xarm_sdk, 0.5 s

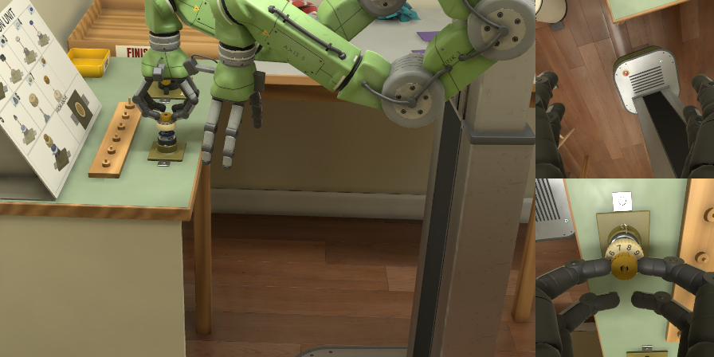R 478 -135 71, 0 0 -100, 100 -8 0, 21, tips 18 -18 131, 18 19 131, -18 14 130, -18 -13 129. L 344 119 147, 4 -8 -100, -34 -94 6, 126, tips 18 74 147, 18 -74 147, -18 -74 147, -18 74 147. Base. Camera 329 1453 795, -3 -88 -48, -100 2 2
right.set_servo_cartesian([478.2, -135.1, 71.5, 180.0, 0.0, 85.5])
right.set_gripper_position(142)
right.move_thumb(18.2, -18.4, 131.1)
right.move_index(18.4, 18.6, 131.1)
right.move_middle(-18.4, 13.7, 129.5)
right.move_ring(-18.4, -13.2, 129.4)
left.set_servo_cartesian([343.9, 118.9, 146.9, 176.3, -3.6, -19.9])
left.set_gripper_position(850)
left.move_thumb(18.4, 74.0, 146.6)
left.move_index(18.4, -74.1, 146.5)
left.move_middle(-18.4, -74.1, 146.5)
left.move_ring(-18.4, 74.1, 146.5)
base.move(0.0, 0.0, 0.0)

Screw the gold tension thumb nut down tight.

right.set_servo_cartesian([465.6, -130.4, 71.6, 180.0, 0.0, 44.1])
right.set_gripper_position(171)
right.move_thumb(18.2, -20.1, 130.5)
right.move_index(18.4, 21.3, 131.2)
right.move_middle(-18.4, 14.7, 129.1)
right.move_ring(-18.4, -14.2, 129.0)
left.set_servo_cartesian([343.6, 118.4, 147.1, 176.4, -3.6, -19.8])
base.move(-0.1, 0.1, 0.0)
